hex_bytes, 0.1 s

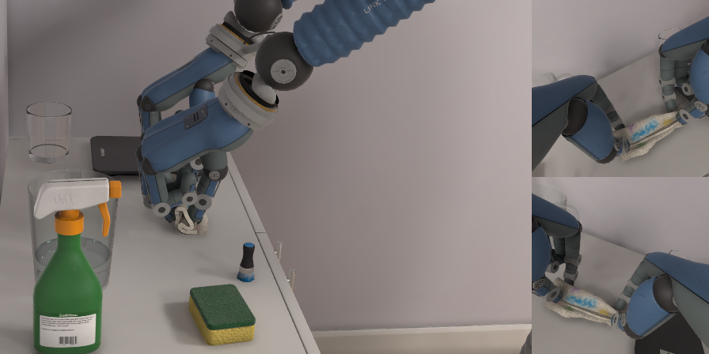R -90 615 1401, 10 98 -20, -99 7 -12, 0, tips 27 57 197, 29 95 199, 11 71 107, -19 67 98. L -72 615 1258, 4 98 21, 99 -7 13, 0, tips 26 -53 198, 30 -89 200, 11 -70 110, -18 -65 98. Camera 652, 4 40 92, 99 -10 0

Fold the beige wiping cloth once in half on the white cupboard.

800800800800800800D7D8037ED7FA800800800800800800800800800800800800800800800D7E7FF80C8018017EF7FB7FA7FF81C80280B81F
